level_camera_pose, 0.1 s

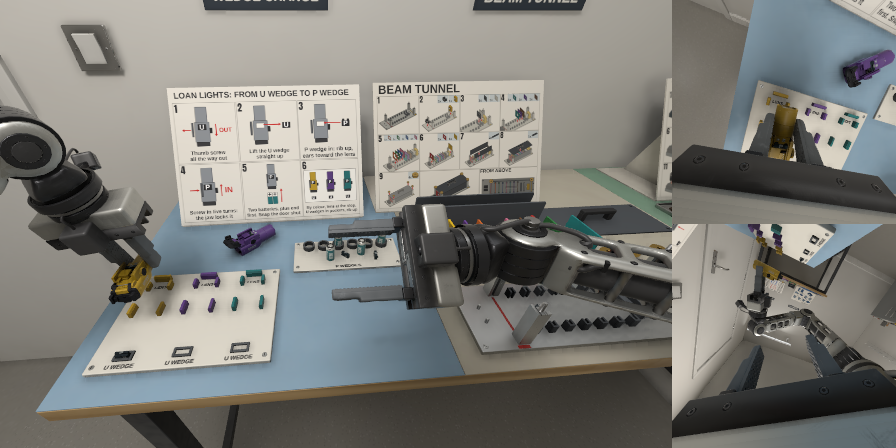R 5 223 231, -100 0 -8, 7 58 -82, 60. L -302 308 321, 9 98 20, 98 -12 15, 28. Base. Camera 396, 0 59 80, 100 0 0
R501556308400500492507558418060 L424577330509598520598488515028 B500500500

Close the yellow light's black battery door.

R501556308400500492507557418060 L423585331504597524599493509000
